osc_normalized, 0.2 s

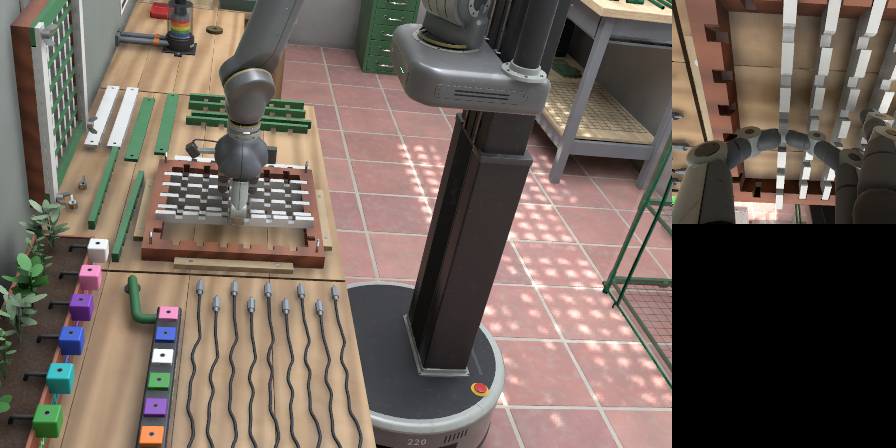R 482 259 826, 0 1 -100, 0 -100 -1, 5, tips 0 -16 158, 30 105 171, 0 12 160, -30 106 170. Base. Camera 512 1468 1600, -16 -83 -54, -99 10 13

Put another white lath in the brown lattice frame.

[0.002, -0.003, -0.019, 0.000, 0.000, 0.000, 1.00, 0.000, 0.000, 0.000, 0.000, 0.000, 0.000, 0.000, 0.000, 0.000, 0.000, 0.000, 0.000, 0.000, 0.000, 0.000]
